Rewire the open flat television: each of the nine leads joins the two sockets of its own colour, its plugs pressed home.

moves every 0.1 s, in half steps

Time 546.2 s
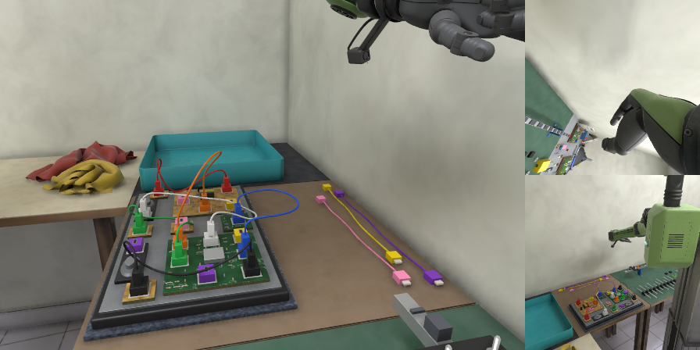C518 R551499332490538408599495488016t515525625i515568625m506543574r490540566e468452346

B511501567
B510501561
B508500551
B506500537
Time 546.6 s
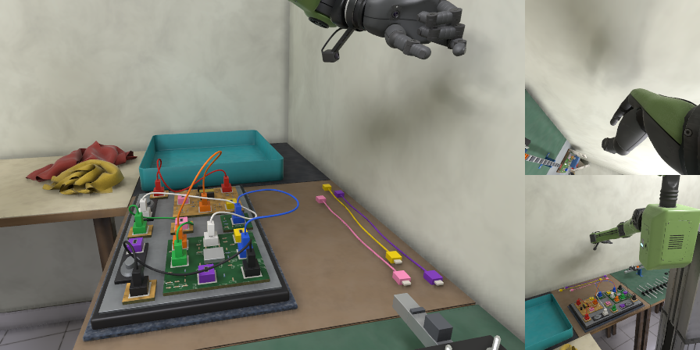C518 R556499371506538408600495505016t515525625i515568625m506543574r490540566e472452373

B503500522
R501500494
R501500492
hold
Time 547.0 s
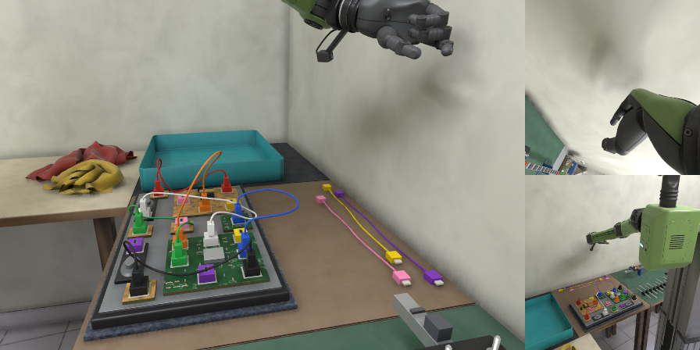C518 R556499376509538408600495507016t515525625i515568625m506543574r490540566e472452378

hold
hold
hold
R500502500
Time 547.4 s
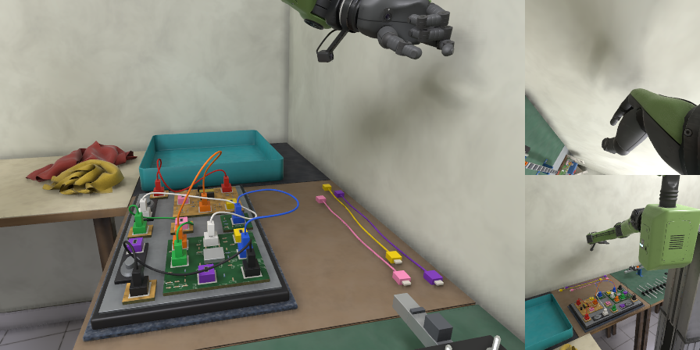C518 R556499376509538408600495507016t515525625i515568625m506543574r490540566e472452378

R500510498e500510500
R498520500e500520500
R498528502e500530500
R500534502e500536500
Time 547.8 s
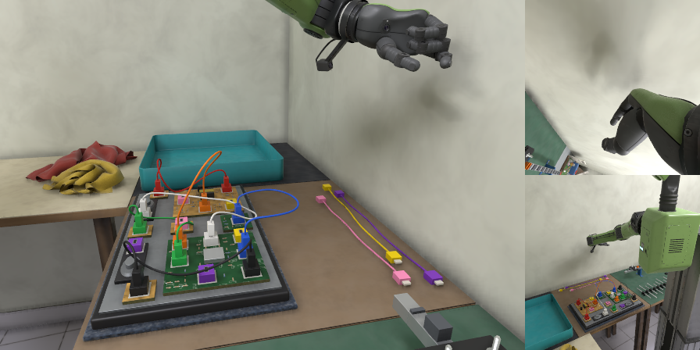C518 R556504376509538408600495507016t515525625i515568625m506543574r490540566e472456378

R500542500e500542500
R500548500e500546500
R500552500e498548500
R500552500e498548500
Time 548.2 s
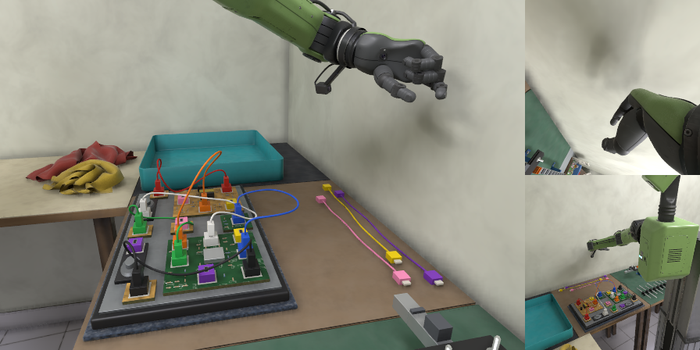C518 R556515376509538408600496508016t515525625i515568625m506543574r490540566e472466378

R502546500e500544500
R502546502e500544500
R500544502e500544500
R500544502e500544500
